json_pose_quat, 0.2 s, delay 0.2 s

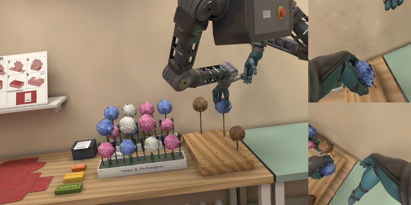R 250 -395 340, -25 49 -83, 77 -43 -48, 96, tips 15 -12 123, 21 106 124, 4 106 125, -13 107 122. L 318 -228 211, 0 0 -100, -90 44 0, 74, tips 15 -3 125, 24 -93 126, 6 -91 125, -10 -40 65. Base. Camera -635 1067 617, 74 -64 -21, -67 -74 -11
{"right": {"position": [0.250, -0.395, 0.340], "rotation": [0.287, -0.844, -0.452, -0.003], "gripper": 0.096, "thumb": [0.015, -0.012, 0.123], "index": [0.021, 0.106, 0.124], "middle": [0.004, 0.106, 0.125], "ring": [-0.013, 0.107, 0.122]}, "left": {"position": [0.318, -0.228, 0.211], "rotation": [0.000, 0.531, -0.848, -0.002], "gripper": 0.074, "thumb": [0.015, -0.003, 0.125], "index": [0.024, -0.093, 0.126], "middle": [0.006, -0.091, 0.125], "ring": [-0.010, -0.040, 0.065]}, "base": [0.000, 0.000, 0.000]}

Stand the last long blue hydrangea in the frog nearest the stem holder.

{"left": {"position": [0.319, -0.228, 0.222], "gripper": 0.000, "thumb": [0.018, -0.051, 0.114], "index": [0.022, -0.067, 0.124], "middle": [0.006, -0.066, 0.120], "ring": [-0.010, -0.040, 0.061]}}
